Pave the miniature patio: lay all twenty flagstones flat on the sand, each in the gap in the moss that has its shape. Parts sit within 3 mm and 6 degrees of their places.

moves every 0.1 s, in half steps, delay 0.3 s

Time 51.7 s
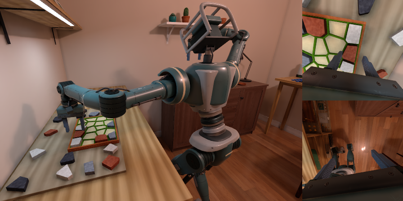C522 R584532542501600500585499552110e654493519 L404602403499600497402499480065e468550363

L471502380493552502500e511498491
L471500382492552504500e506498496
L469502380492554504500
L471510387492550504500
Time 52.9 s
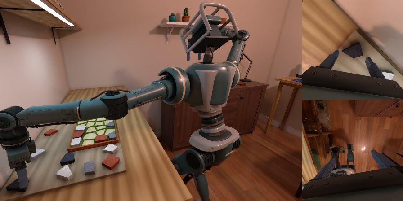C522 R584532542501600500585499552110e654493519 L390608339490599490427499568082e469551363

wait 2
L503510503
L505520504497500501500
L503522503
L501518503500500500492
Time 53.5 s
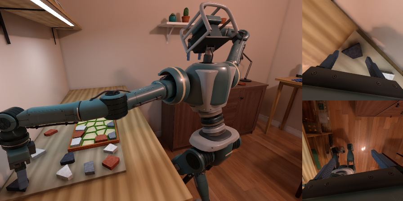C522 R584532542501600500585499552110e654493519 L390608339490599490427499568082e469551363

L500510500
L500504500500500500492
L500500500500500500492
hold
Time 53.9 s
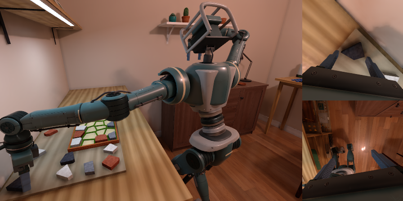C522 R584532542501600500585499552110e654493519 L391612340489599488427500568082e470551362

hold
L499498502500500500492
L499484502
L499468502500502500500e503500499
L502458513500512500500
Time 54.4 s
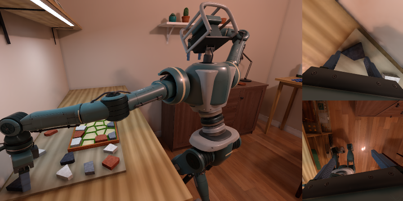C522 R584532542501600500585499552110e654493519 L391613340489599489427500568072e470552362

L504456533500524500500
L508466564500546500500
L512478595500566500500
L515488611500580500500
